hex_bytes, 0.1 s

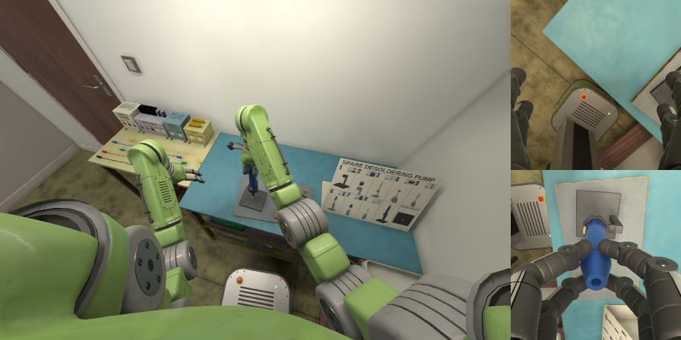R -11 566 399, 0 100 0, 22 0 98, 4, tips 19 -10 146, 18 10 146, -18 10 146, -18 -8 146. L -296 622 359, 5 98 17, 87 -13 47, 126, tips 18 74 147, 18 -74 147, -18 -74 147, -18 74 147. Base. Camera 855, 0 82 58, 100 0 0

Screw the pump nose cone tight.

80080080C800800800F2B8027AB81B80086581A80085081880079F81A800800800800800800000800800800800800800800800800800800800800800800
